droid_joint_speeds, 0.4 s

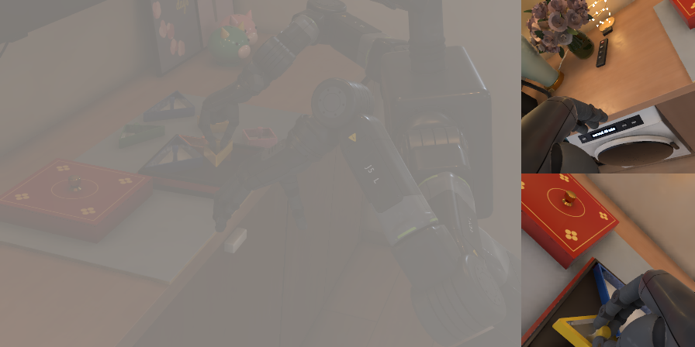R joints 110 61 -98 135 -124 80 -96, 451 -208 119, 4 2 -100, 99 -10 4, 5, tips 15 36 124, 23 55 126, 6 56 125, -10 43 56, -22 42 51. L joints 0 77 56 136 90 -103 35, 325 377 242, 0 0 -100, -100 0 0, 96, tips 15 12 123, 21 -106 124, 4 -106 125, -13 -107 122, -28 -104 102. Torso joints 180. Base. Camera 281 1496 837, 4 -91 -42, -100 -6 4

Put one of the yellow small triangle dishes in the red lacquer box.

[-0.12, 0.05, -0.04, 0.26, -0.18, 0.07, 0.20, 1.00, 0.000, 0.000, 0.000, 0.000, 0.000, 0.000, 0.000, 0.000, 0.000, 0.000, 0.000, 0.000, 0.000, 0.000, 0.000, -0.01, -0.01, -0.01, 0.01, -0.02, 0.01, 0.00, 0.00, 0.000, 0.000, 0.000, 0.000, 0.000, 0.000, 0.000, 0.000, 0.000, 0.000, 0.000, 0.000, 0.000, 0.000, 0.000, 0.004, 0.000, 0.000, 0.000]
